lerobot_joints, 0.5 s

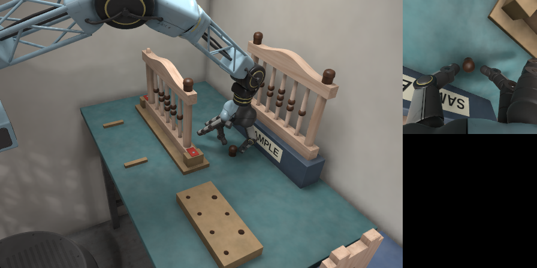R joints 38 62 30 78 -32 51 -113, 805 -258 50, -3 5 -100, -39 92 6, 46, tips 0 -35 176, 30 122 160, 0 34 178, -30 125 157. Torso joints 536. Base. Camera 145 -923 758, 49 64 -59, 81 -59 4
{"j1.pos": 37.7, "j2.pos": 62.1, "j3.pos": 30.2, "j4.pos": 77.6, "j5.pos": -31.7, "j6.pos": 51.3, "j7.pos": -112.9, "grip.pos": 30, "thumb_x.pos": 0.0, "thumb_y.pos": -35.4, "thumb_z.pos": 176.0, "index_x.pos": 30.3, "index_y.pos": 121.9, "index_z.pos": 159.5, "middle_x.pos": 0.0, "middle_y.pos": 34.2, "middle_z.pos": 177.7, "ring_x.pos": -30.3, "ring_y.pos": 124.7, "ring_z.pos": 156.9, "t1.pos": 536.0, "forward.pos": 0.0, "left.pos": 0.0, "turn_left.pos": 0.0}

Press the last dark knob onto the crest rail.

{"j1.pos": 37.4, "j2.pos": 63.0, "j3.pos": 29.8, "j4.pos": 77.4, "j5.pos": -32.1, "j6.pos": 50.4, "j7.pos": -112.8, "grip.pos": 20, "thumb_x.pos": 0.0, "thumb_y.pos": -26.1, "thumb_z.pos": 175.9, "index_x.pos": 30.3, "index_y.pos": 125.5, "index_z.pos": 156.2, "middle_x.pos": 0.0, "middle_y.pos": 26.5, "middle_z.pos": 177.7, "ring_x.pos": -30.3, "ring_y.pos": 124.9, "ring_z.pos": 157.2, "t1.pos": 536.1, "forward.pos": -0.1, "left.pos": 0.0, "turn_left.pos": 0.0}
